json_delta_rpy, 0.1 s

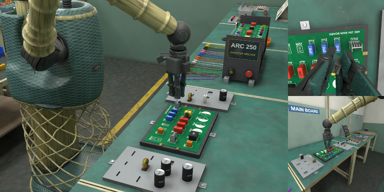R 682 -124 102, 1 0 -100, 25 97 1, 11. Base. Camera 1155 -1192 639, -45 78 -43, 87 50 0

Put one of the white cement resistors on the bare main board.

{"arm": {"position": {"x": 1.3, "y": -25.9, "z": -10.8}, "rotation": {"roll": 0.3, "pitch": 0.3, "yaw": 6.0}, "grip": 0.00}}
